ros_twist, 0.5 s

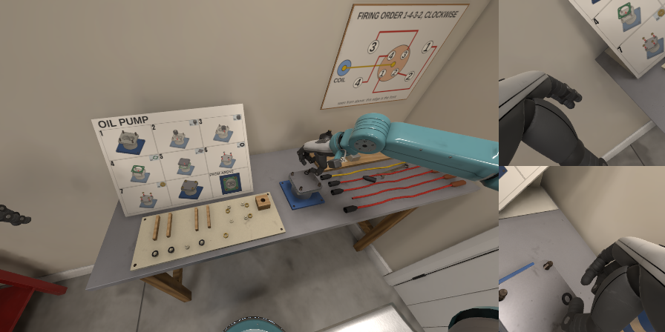R 505 -310 80, 1 0 -100, 97 26 1, 11, tips 17 28 107, 17 66 108, 6 43 74. L 398 410 151, 0 0 -100, -100 0 0, 96, tips 15 12 123, 21 -106 124, 4 -106 125. Base. Head -14 44. Camera 169 -20 481, 69 -18 -70, -25 -97 0

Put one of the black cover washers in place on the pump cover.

right_twist: {linear: {x: -0.001, y: 0.000, z: -0.046}, angular: {x: 0.00, y: 0.02, z: 0.00}}
right_gripper: {position: 0.011}
right_thumb: {thumb_x: 0.000, thumb_y: 0.000, thumb_z: 0.000}
right_index: {index_x: 0.000, index_y: 0.000, index_z: 0.000}
right_middle: {middle_x: 0.000, middle_y: 0.000, middle_z: 0.000}
left_twist: {linear: {x: 0.000, y: 0.000, z: 0.000}, angular: {x: 0.00, y: 0.00, z: 0.00}}
left_gripper: {position: 0.096}
left_thumb: {thumb_x: 0.000, thumb_y: 0.000, thumb_z: 0.000}
left_index: {index_x: 0.000, index_y: 0.000, index_z: 0.000}
left_middle: {middle_x: 0.000, middle_y: 0.000, middle_z: 0.000}
cmd_vel: {linear: {x: 0.000, y: 0.000}, angular: {z: 0.000}}
head: {pan: 0.00, tilt: 0.00}
